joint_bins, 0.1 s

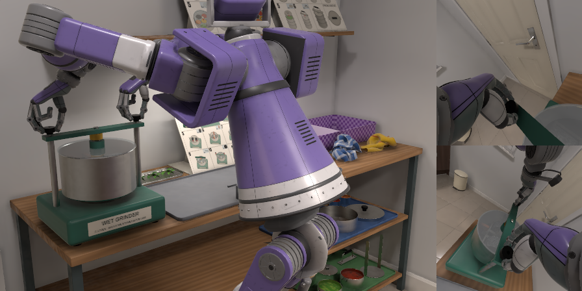R joints 117 40 -96 106 99 -51 -7, 470 -23 315, 0 -1 -100, 34 94 -1, 24, tips 13 27 124, 24 66 125, 6 65 124, -10 40 62. L joints 135 42 -120 106 71 -89 115, 527 241 315, 0 0 -100, -60 -80 0, 24, tips 16 -27 124, 24 -67 125, 7 -66 124, -10 -40 62. Torso joints 481. Base. Camera -653 978 610, 60 -76 -26, -78 -62 0

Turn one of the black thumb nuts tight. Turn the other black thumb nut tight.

137 126 118 138 101 126 182 24 129 126 129 128 130 128 128 128 128 128 128 127 130 139 127 135 121 146 101 25 128 128 128 128 128 128 128 128 128 128 128 127 128 128 128 128
